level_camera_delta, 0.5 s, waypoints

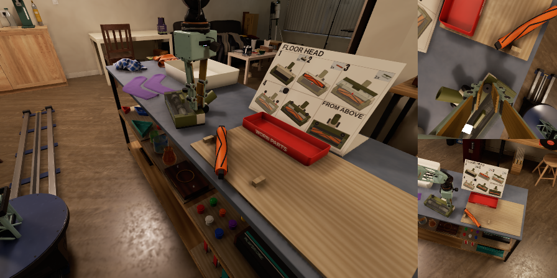R -40 307 708, 0 100 0, -68 0 -74, 26. Base. Camera 391, 1 56 83, 100 -1 0

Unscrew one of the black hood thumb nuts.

R500501500500419500510 B500501500
